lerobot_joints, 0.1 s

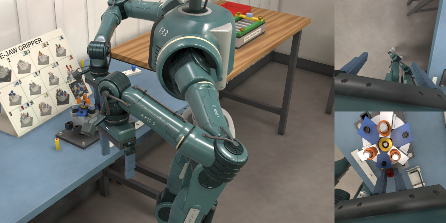R joints 84 43 -104 124 -103 78 38, 345 -137 103, 0 0 -100, 70 -71 0, 19. L joints -44 66 65 135 91 -115 61, 232 420 238, -1 -1 -100, 58 -82 0, 110. Torso joints 481. Base. Camera 128 1432 945, -2 -87 -48, -100 0 3
{"right_j1.pos": 84.4, "right_j2.pos": 42.6, "right_j3.pos": -103.6, "right_j4.pos": 123.8, "right_j5.pos": -103.5, "right_j6.pos": 78.2, "right_j7.pos": 38.4, "right_grip.pos": 17, "left_j1.pos": -44.1, "left_j2.pos": 65.7, "left_j3.pos": 64.7, "left_j4.pos": 135.4, "left_j5.pos": 90.7, "left_j6.pos": -115.1, "left_j7.pos": 60.7, "left_grip.pos": 100, "t1.pos": 481.4, "forward.pos": 0.0, "left.pos": 0.0, "turn_left.pos": 0.0}

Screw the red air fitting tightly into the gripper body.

{"right_j1.pos": 83.6, "right_j2.pos": 42.7, "right_j3.pos": -102.7, "right_j4.pos": 123.8, "right_j5.pos": -103.7, "right_j6.pos": 78.8, "right_j7.pos": 47.2, "right_grip.pos": 10, "left_j1.pos": -44.1, "left_j2.pos": 65.7, "left_j3.pos": 64.8, "left_j4.pos": 135.4, "left_j5.pos": 90.7, "left_j6.pos": -115.1, "left_j7.pos": 60.7, "left_grip.pos": 100, "t1.pos": 481.4, "forward.pos": -0.2, "left.pos": 0.1, "turn_left.pos": 0.0}
